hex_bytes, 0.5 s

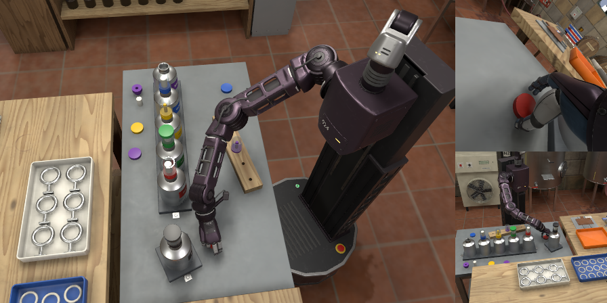R -1 1232 413, 0 100 0, 29 0 -96, 61, tips 13 3 105, 20 77 106, 5 75 105, -8 34 55, -18 33 50. Base. Camera 1250, 3 85 53, 100 -4 0

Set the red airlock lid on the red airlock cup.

7FF8018148008008006D48008447FF7FF7CC8007FF7A4801800800800800800800800800800
